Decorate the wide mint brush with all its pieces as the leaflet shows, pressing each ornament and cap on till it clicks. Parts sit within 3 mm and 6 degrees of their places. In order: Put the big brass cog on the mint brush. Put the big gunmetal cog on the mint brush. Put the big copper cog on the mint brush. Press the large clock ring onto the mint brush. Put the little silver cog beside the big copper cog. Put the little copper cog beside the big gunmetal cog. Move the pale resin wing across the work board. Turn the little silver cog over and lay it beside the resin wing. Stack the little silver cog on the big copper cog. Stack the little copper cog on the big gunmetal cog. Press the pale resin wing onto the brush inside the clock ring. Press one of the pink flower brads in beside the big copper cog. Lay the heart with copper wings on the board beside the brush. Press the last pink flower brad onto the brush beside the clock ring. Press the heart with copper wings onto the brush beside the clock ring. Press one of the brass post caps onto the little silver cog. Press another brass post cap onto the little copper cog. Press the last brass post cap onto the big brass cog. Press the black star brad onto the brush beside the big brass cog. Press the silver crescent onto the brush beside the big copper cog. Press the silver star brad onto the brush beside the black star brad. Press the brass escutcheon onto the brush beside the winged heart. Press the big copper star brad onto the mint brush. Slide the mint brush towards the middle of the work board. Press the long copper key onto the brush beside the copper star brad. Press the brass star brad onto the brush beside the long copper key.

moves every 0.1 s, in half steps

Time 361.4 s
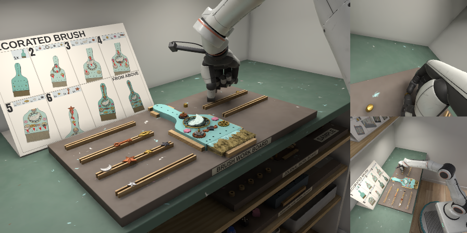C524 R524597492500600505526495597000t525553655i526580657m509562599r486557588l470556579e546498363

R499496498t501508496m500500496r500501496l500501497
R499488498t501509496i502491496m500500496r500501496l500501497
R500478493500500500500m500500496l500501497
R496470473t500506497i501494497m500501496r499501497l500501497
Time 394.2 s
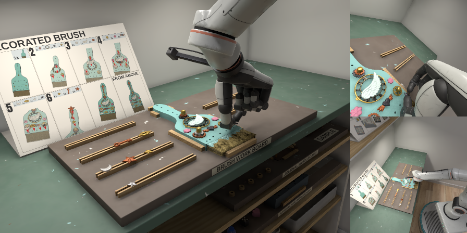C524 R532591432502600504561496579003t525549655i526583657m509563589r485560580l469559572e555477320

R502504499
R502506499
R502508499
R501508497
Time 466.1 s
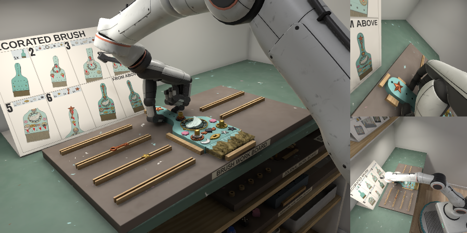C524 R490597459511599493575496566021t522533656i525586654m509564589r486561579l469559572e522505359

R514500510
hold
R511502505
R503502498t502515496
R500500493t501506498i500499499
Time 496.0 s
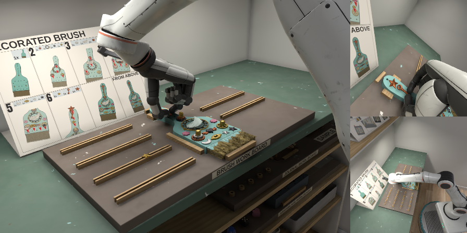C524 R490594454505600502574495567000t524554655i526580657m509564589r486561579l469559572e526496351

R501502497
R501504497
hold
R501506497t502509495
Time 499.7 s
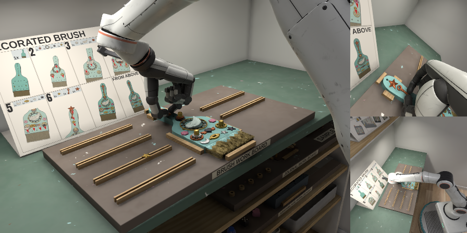C524 R490594455505600501574496568000t524553654i526579656m509564589r486561579l469559572e526497351

R502498503
hold
hold
R503496501t501506498i501495498
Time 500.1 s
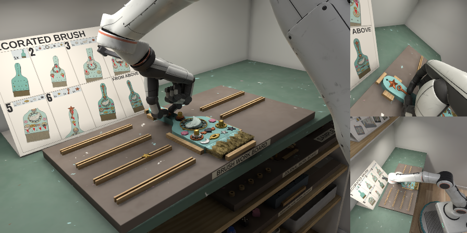C524 R490594455505600501574496568000t524553654i526579656m509564589r486561579l469559572e526497351

R502494503t500501500i500500501
Rt500499500i500501500
Rt501498500i500502500
R503496501t501497499i500503499
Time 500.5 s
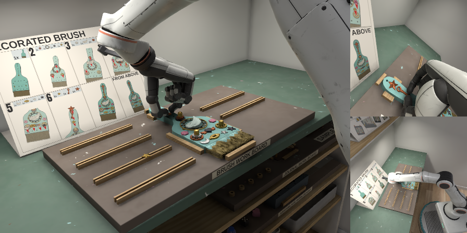C524 R490593456505600502574495568000t524551655i526580656m509564589r486561579l469559572e526497351

Rt500497500i499504500
R502492499t500498500m500500501r500500501l500500501
R502490499i499503500m500499507r500499502l500499502
R502484499i500502500m500497510r500497509l501497507
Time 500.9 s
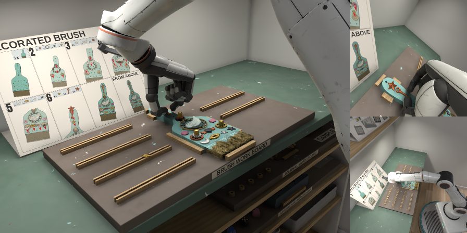C524 R490592456505600502574495568004t524548655i525584656m509563593r486560581l469559574e526497351

R501482497m500498511r500498506l501498505
R501486497m500498506r500496506l501498508
Rm500500503r500497505l501499506
R502498499m499500503
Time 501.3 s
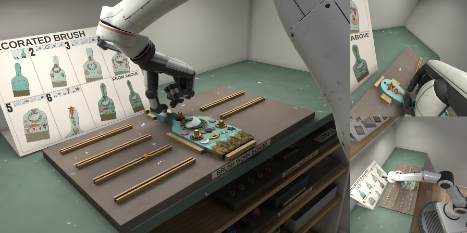C524 R490590456505600502574495568003t524548655i526585656m509561602r486556590l470556583e527496351

Rr500500503
Rt500503500i500498500m500501503r500502503l500500501
R497498499499500503500t500505500i500496500m500501502
R493498500i500495500
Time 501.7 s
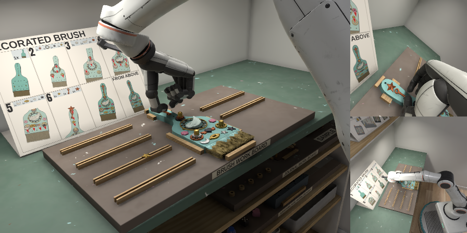C524 R489590456504600501574496568000t524552655i526583657m509561605r486557593l469556584e527496351

R489498502499500506500t500504500i500495500
R487498502498500508500t500503500i500495500
R489496502t500503500i500495500
R491498501501500504500t500503500i500495500
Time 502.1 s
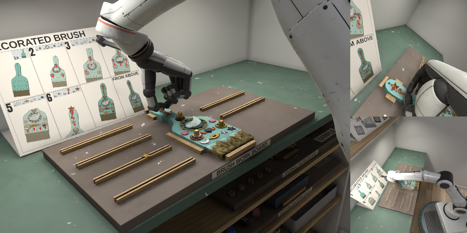C524 R487590457500600501574500567000t524555655i526578657m509561605r486557594l469556584e527497351

R496508501499500503500t500504500i500495500
R502516499t500500499i500499499
R502518499t501503498i502496498m499501499r500500499l501500499
R501514497t501504498i502495498m499500495r500500496l501501496
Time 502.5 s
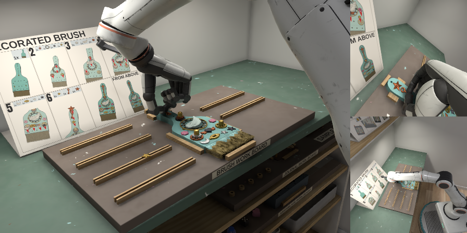C524 R486593457499600500574501567000t524557654i527575656m508562604r486557593l470556584e526498352

R501514497t501507497i502493497
R501518497t500502500i500498500m500500495r499500496l501501496
R499524496m501500496r499500496l500501497
R498526497t500501500i499500501m501500496r500500496l500500497
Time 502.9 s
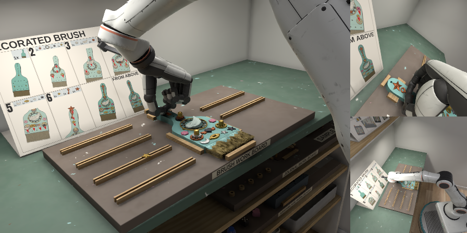C524 R487594457498600502574500567000t524557654i528574654m509562598r486557588l470557579e526498352

Rm501501497r500501497l500500498
R498524497t500501499r500502498
Ri500501502m500501500
Rm500500501r500501500
R499520496t500501500
R498498497
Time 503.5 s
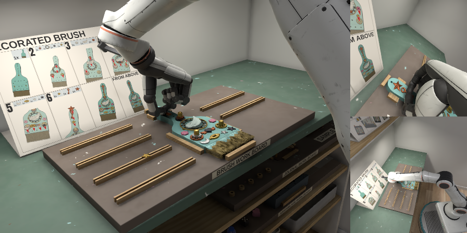C524 R487594457498600502574500567000t524557653i528574653m509563596r486559585l469557577e526498352

R498476494i500501503
R499470477499496498500t500497500i500504501m500499502r500499502l501500502
R496472455500494500500t500492501i500509501m500499506r500500503l500500504
R493484430500492500500t500489501i499512501m500500508r500500503l500500504
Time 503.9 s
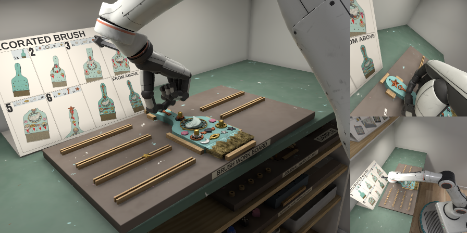C524 R486589452499600501572500569000t524554654i528579656m509562599r486558587l470557579e528494348

R490490415502492499500i498509501r500500503l500500504
R490492407501492497500t500496500r499500503
R491494405499492498500r499500503
R492498406499492498500r500500503l501499501
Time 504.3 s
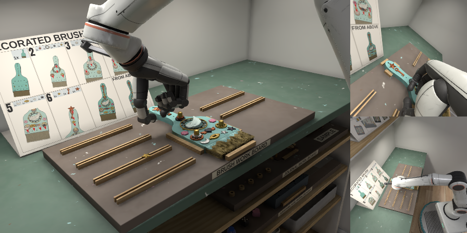C524 R483588433500600502568499574008t524546655i526588657m509562605r485558591l469557583e532486336

R492498406499492498500
R490500407499492498500t500501500r500499502l501499501
R489502409499492498500i499499499
R491504419499492498500
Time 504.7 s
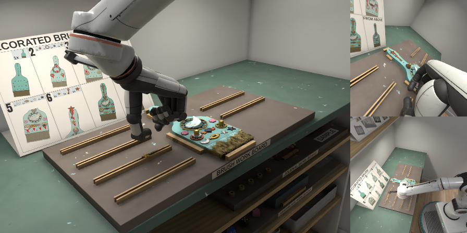C524 R481588413500600503563497578007t524546654i525588657m509562605r486557594l470556584e538481325

R493504437497494499500
R497506456497496499500
R498508472497496499500
R499504488
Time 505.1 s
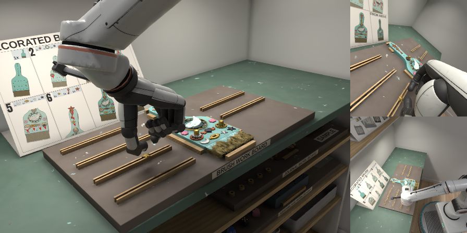C524 R480590403501600503560497580007t524546654i525587656m509562605r486557594l470556584e540480320

hold
R502498499
R502500499500500500500
hold
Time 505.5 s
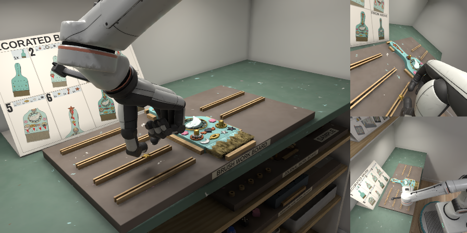C524 R480590403501600503560497580007t524546654i525587656m509562605r486557594l470556584e540480320

hold
R498506501
R494514502500498500500
R492518503
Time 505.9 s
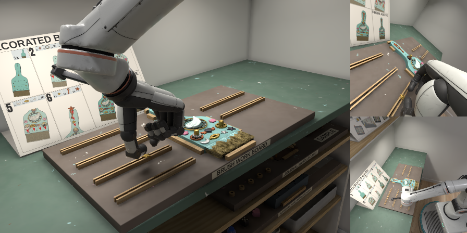C524 R479592403501600503559497581007t524546654i525587656m509562605r486557594l470556584e539480321

R492516503
R497514502
R500510500
R502506499
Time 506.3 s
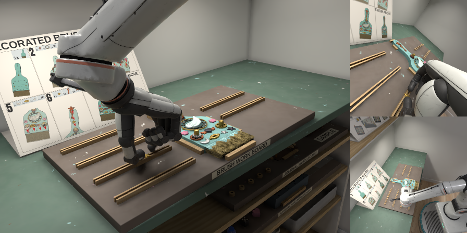C524 R478595403501600503559497581007t524546654i525587656m509562605r486557594l470556584e537481322

R502502499
hold
Rt500502500i500498500
Rt500504500i500496500
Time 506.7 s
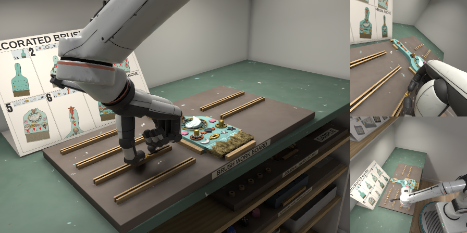C524 R478595403501600503559497581006t524547654i525586656m509562605r486557594l470556584e537481322

Rt500504500
Rt500504500i500496500
Rt500503500i500496500
Rt500499500i500500499
Rt501502498i501496498m500500498r500500498l500500498
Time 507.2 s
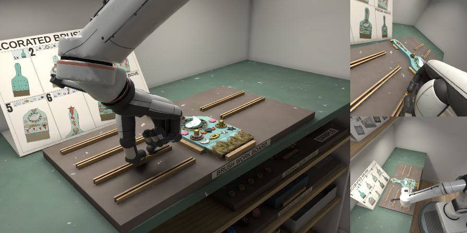C524 R478595403501600503559497581001t524550655i525584657m509562605r486557594l470556584e537481322

Rt501505497i501494497m500499495r500500496l501500496
Rt501506497i501493497r500500496
Rt500508497i501493497m500500495r500500496l501501496
Rm500500495r500500496l501501496
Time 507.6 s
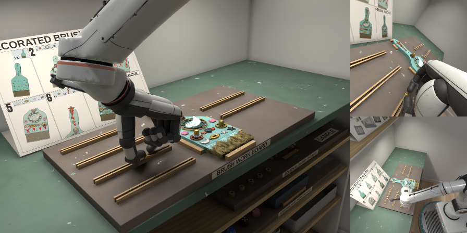C524 R478595403501600503559497581001t525550655i525583657m509562600r486557589l470556580e537481322

Rt501508497r500501496
Rm500500496r500501496l500501497
Rm500500496r500501496l500501497
R502496499
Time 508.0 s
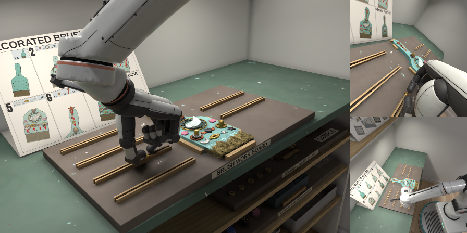C524 R478595403501600503559497581001t524550655i525583657m510562594r486558584l470558576e537481322

R502492499m500501496r500501496l500501497
R501492502
hold
R502498499i502492496m500501498r499502499l500501499
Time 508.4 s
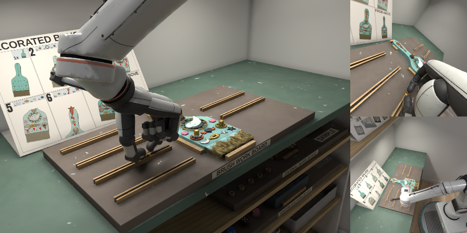C524 R478594403501600503559497581002t525550655i525583657m510563590r486559581l469559573e537481322

hold
R502496499
R502486499i501492496r500502499
R502476503
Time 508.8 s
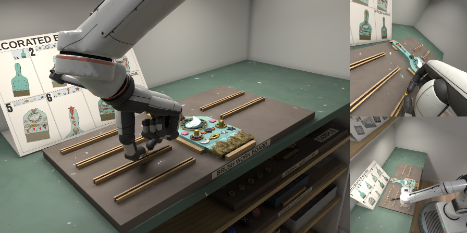C524 R478592403501600503559497581002t525550655i526583657m510564589r486561580l469559572e538481322

R509474523
R517482549
R525488575
R531492592
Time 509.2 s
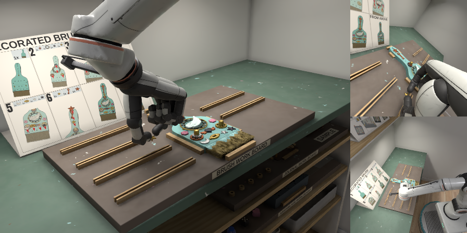C524 R482589416501600502559497581002t525550655i525583657m510564589r486561579l469559572e538481324

R533494601
R533498601
R533500601
R533502598
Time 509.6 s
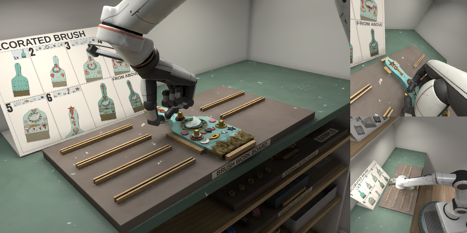C524 R489589438501600501559498581002t525550655i525583657m510564589r486561579l469559572e536484334

R530502586
R523504569
R515506548504502499500
R510508529
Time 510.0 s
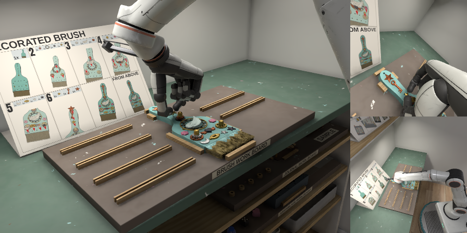C524 R493590451501600502560498580002t525550655i525583657m510564589r486561579l469559572e534488343

R505504514
hold
hold
hold
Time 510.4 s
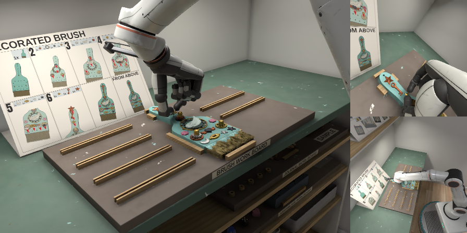C524 R493591453501600503560497580002t525550655i525583657m510564589r486561579l469559572e534489344

hold
R501500497501498502500
hold
R502500499500498500500
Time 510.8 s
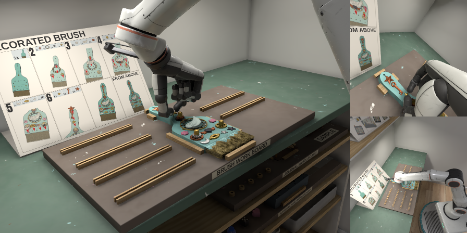C524 R493591452501600503559497581002t525550655i525583657m510564589r486561579l469559572e534489343

R500502500
R500506500
R501506497
R501506497
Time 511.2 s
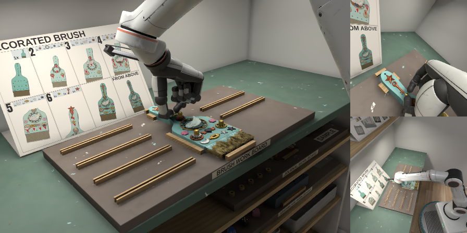C524 R493593452501600503558497581002t525550655i525583657m510564589r486561579l469559572e534489344

R502506499
hold
hold
R502506499t501509496i502491496m500500501
R501512497t501511494i502488494
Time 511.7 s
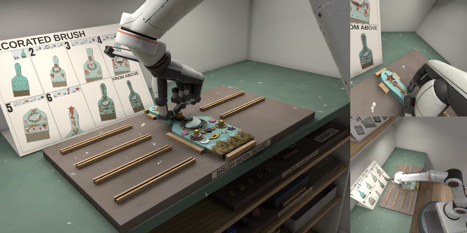C524 R493593453501600504558497581002t525550655i526583657m510564589r486561579l469559572e534489344

R501516497t501512495
R501520497
R501522497
R502522499m500500499
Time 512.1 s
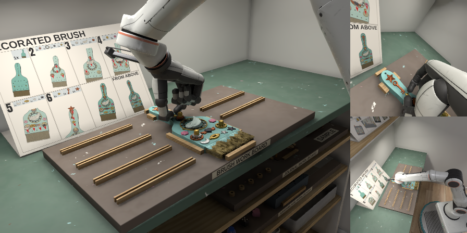C524 R493594453500600504558496581002t524550654i525583656m510564589r486561579l469559572e534489344

hold
R502522499
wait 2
R501510497t501506498i501494498
R501498497t500501500i500499500
R502496499t500499500i500501500
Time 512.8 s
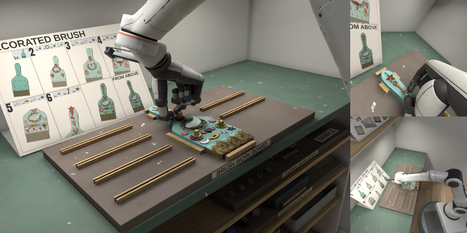C524 R493594452501600504558497581002t524550654i525583657m510564589r486561579l469559572e534489344

R502496499t500498500i500502500
Rt500497500i500503500
R502494499t500493500i499507500m500499505r500498503l501498503
R501486497i499507500m500499508r500496505l501497504
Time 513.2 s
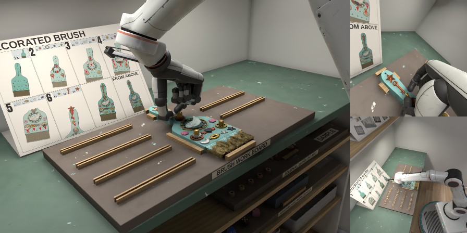C524 R493593453501600503558497581007t524546654i525587657m510563589r486561580l469559573e534489344

R501476497500498500500t500499500i500501500m499501510r500497509l501497508
R505462497500486500500t500496501i500504500m499500509r500500506l500500505
R514446495500472500500t499490502i499508500m499499508r500499504l501499504
R529430490498466501500t498485507i497514506r500500503l500500502
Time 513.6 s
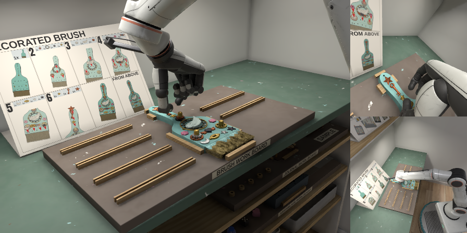C524 R494586452501600503549497587017t524540655i525594657m509562602r486558588l469557580e538486340

R544420482498466501500t495485514i497516516m500500503r500500503l500500502
R557420478498466501500t498487518i498509516m500500502r500500503l500500503
R567424474498466501500i500503510r500500503
R573434472498466501500i500503505
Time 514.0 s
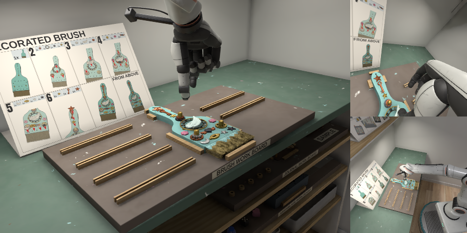C524 R506569448500600502525498597042t521522674i522609674m508562605r486558592l469556583e551479326

R576440470498466501500t501498502r500499502l501500501
R580444468498468501500t500497501
R581448469497468499500t500500499
R581454469497468499500t500500499
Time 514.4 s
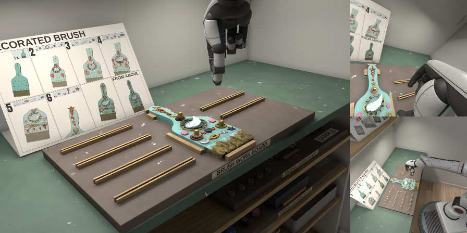C524 R522557441499600502500498600046t521520676i521612677m508562606r486557594l470556584e560476310

R579460470497468499500t500501500
R571466473497468499500
R562474477497468499500
R545486481497472499500
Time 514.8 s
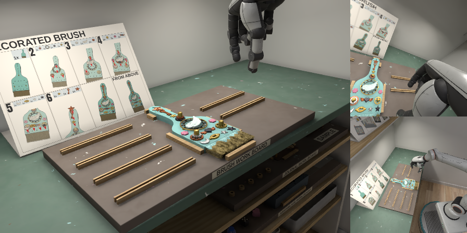C524 R538550435499600501476499597045t521520676i521612677m508562606r486557594l470556584e562476302

R531496486497480499500
R517500493497490499500
hold
hold
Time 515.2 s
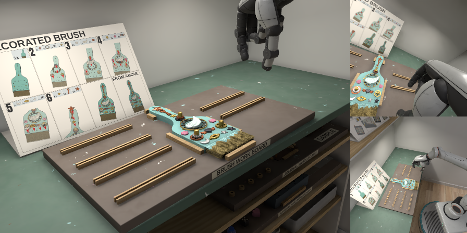C524 R542549434499600500467499594045t521521676i521612677m508562606r486557594l470556584e562476302

hold
hold
hold
R499500498
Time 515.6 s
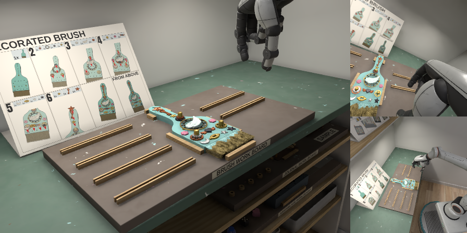C524 R542549434499600500467500594045t521521676i521612677m508562606r486557594l470556584e562476302

hold
hold
hold
hold
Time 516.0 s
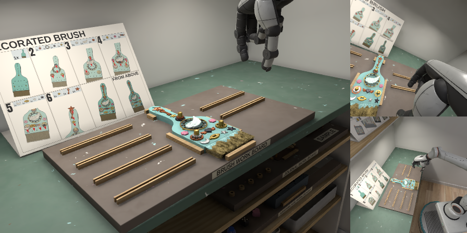C524 R542549434499600500467500594045t521521676i521612677m508562606r486557594l470556584e562476302

done
